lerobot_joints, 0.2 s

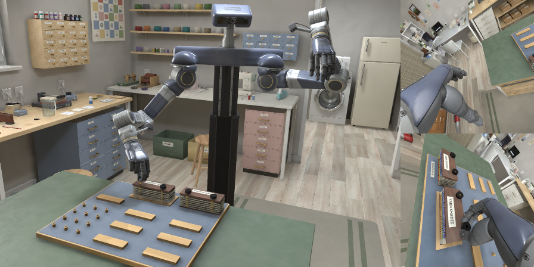R joints 62 46 -58 79 64 -76 -43, 530 -320 925, 0 0 -100, 77 64 0, 15, tips 15 31 124, 24 60 125, 5 63 125, -10 43 56, -22 42 51. L joints 60 99 -32 91 80 -115 26, 442 324 1332, 0 0 -100, -100 0 0, 96, tips 15 12 123, 21 -106 124, 4 -106 125, -13 -107 122, -28 -104 102. Torso joints 637. Base. Camera 1756 -21 1482, -96 -6 -29, -7 100 3
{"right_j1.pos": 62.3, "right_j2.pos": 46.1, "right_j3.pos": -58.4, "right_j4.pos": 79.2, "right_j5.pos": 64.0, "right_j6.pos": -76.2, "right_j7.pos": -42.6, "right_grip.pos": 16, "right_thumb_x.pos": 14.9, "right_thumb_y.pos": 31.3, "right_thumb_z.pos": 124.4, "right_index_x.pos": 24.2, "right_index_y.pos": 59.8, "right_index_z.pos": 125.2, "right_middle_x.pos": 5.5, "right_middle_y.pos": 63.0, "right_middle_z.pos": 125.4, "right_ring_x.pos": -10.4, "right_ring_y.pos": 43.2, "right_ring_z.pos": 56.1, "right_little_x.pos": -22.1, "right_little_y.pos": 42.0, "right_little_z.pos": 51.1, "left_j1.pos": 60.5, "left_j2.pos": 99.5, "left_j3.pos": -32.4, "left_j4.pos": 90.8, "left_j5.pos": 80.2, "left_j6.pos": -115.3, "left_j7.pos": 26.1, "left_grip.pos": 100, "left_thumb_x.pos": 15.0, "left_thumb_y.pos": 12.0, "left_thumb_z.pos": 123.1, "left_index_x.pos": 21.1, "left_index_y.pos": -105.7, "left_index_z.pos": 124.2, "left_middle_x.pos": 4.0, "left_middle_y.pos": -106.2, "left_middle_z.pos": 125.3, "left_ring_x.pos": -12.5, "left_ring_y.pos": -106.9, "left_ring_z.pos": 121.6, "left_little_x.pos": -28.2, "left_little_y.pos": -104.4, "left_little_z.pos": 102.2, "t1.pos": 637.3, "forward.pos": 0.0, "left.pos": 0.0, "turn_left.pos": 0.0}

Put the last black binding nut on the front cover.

{"right_j1.pos": 61.9, "right_j2.pos": 46.1, "right_j3.pos": -58.3, "right_j4.pos": 78.6, "right_j5.pos": 63.9, "right_j6.pos": -75.7, "right_j7.pos": -42.9, "right_grip.pos": 0, "right_thumb_x.pos": 16.7, "right_thumb_y.pos": 48.3, "right_thumb_z.pos": 119.3, "right_index_x.pos": 22.0, "right_index_y.pos": 53.2, "right_index_z.pos": 122.8, "right_middle_x.pos": 5.7, "right_middle_y.pos": 53.9, "right_middle_z.pos": 121.7, "right_ring_x.pos": -10.5, "right_ring_y.pos": 43.5, "right_ring_z.pos": 55.9, "right_little_x.pos": -21.4, "right_little_y.pos": 41.2, "right_little_z.pos": 50.7, "left_j1.pos": 60.5, "left_j2.pos": 99.5, "left_j3.pos": -32.4, "left_j4.pos": 90.8, "left_j5.pos": 80.2, "left_j6.pos": -115.3, "left_j7.pos": 26.1, "left_grip.pos": 100, "left_thumb_x.pos": 15.0, "left_thumb_y.pos": 12.0, "left_thumb_z.pos": 123.1, "left_index_x.pos": 21.1, "left_index_y.pos": -105.7, "left_index_z.pos": 124.2, "left_middle_x.pos": 4.0, "left_middle_y.pos": -106.2, "left_middle_z.pos": 125.3, "left_ring_x.pos": -12.5, "left_ring_y.pos": -106.9, "left_ring_z.pos": 121.5, "left_little_x.pos": -28.2, "left_little_y.pos": -104.4, "left_little_z.pos": 102.2, "t1.pos": 637.3, "forward.pos": -0.2, "left.pos": 0.0, "turn_left.pos": 0.0}
